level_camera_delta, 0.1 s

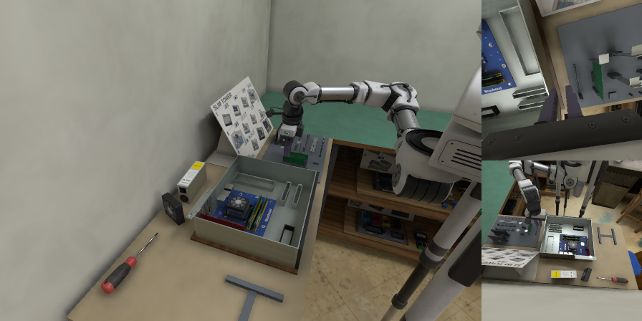R 172 504 802, -1 100 0, 36 0 93, 16. Base. Camera 623, 0 56 83, 100 0 0

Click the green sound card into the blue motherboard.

R532501544500500500500 B500500500
